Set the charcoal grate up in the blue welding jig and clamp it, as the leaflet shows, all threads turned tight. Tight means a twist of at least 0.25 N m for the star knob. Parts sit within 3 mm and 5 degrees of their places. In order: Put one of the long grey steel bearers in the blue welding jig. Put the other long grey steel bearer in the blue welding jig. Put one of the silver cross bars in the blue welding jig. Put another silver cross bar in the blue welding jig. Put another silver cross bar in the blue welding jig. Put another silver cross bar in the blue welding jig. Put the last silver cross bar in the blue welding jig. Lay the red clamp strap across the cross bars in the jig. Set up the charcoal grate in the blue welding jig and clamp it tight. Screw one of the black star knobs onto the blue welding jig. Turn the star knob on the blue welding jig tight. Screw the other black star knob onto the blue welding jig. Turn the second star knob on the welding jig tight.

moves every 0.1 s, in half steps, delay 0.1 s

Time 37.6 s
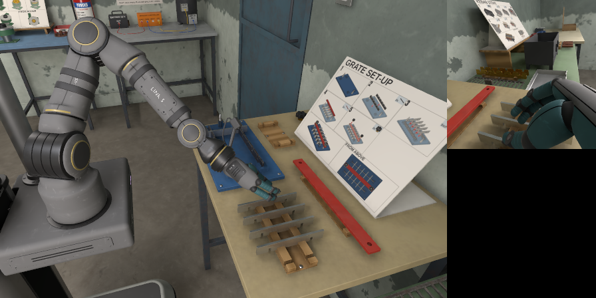C536 R533617369574564521528499404020t513523605i520556606m506555605e433547417

R528536398e585500431
R519552428e575522460
R509558460e560532484
R504542484e535526500
Re517514502
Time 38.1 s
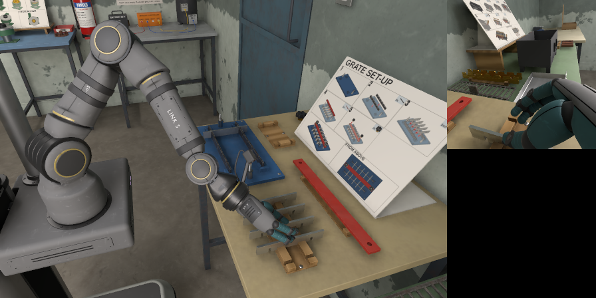C536 R539625349574564521528499404020t513523605i520556606m506555605e451547404

hold
R500500500
hold
R503502500
R509514502
R516526504
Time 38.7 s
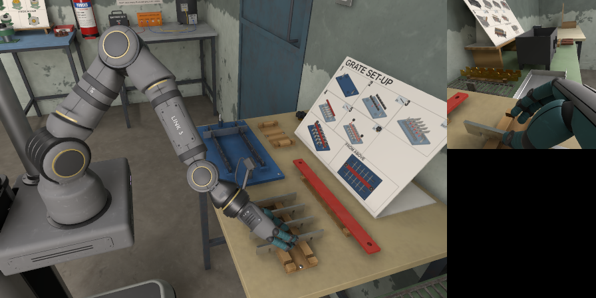C536 R539628348574564521528499404020t513523605i520556606m506555605e453549404

R514534502
R510534501
R503524500
hold
Re501504501
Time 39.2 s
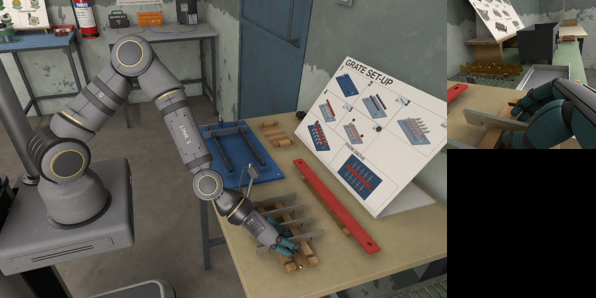C536 R541635349574564521528500404020t513523605i520556606m506555605e458554406

hold
hold
R501500499t500505500i500496500m499497500
R501502499t500507500i500494500m499494500
Rt500507500i500494500
Rt500507500i500494500m500494500
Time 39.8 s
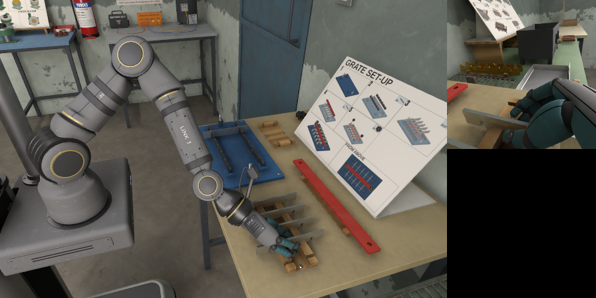C536 R541635349574564521528500404014t513526605i520553606m505553606e458555406

Rt500507500i500494500m500494500
Rt500507500i500494500m500494500
Rt500502499i500495499m500494499
Rt501507497i499497498m500498498
Rt501513495i498496498m500496497
